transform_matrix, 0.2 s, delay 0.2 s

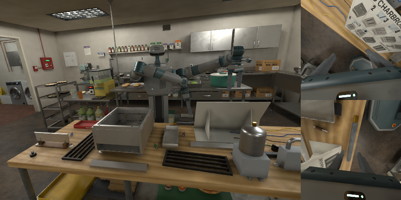R 511 235 117, 4 23 -97, -99 17 0, 54. L 547 550 310, 0 0 -100, 57 -82 0, 128. Base. Camera 1632 -57 553, -96 -2 -27, -1 100 -6
right matrix: -0.167 -0.985 0.041 0.511 -0.957 0.172 0.233 0.235 -0.236 -0.001 -0.972 0.117; gripper: 0.054
left matrix: 0.824 0.567 -0.002 0.547 0.567 -0.824 0.004 0.550 0.001 -0.004 -1.000 0.310; gripper: 0.128
base: 0.000 0.000 0.000

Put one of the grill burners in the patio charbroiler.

right matrix: -0.179 -0.983 0.047 0.511 -0.953 0.185 0.239 0.238 -0.243 -0.002 -0.970 0.105
left matrix: 0.824 0.567 -0.002 0.547 0.567 -0.824 0.004 0.549 0.001 -0.004 -1.000 0.310
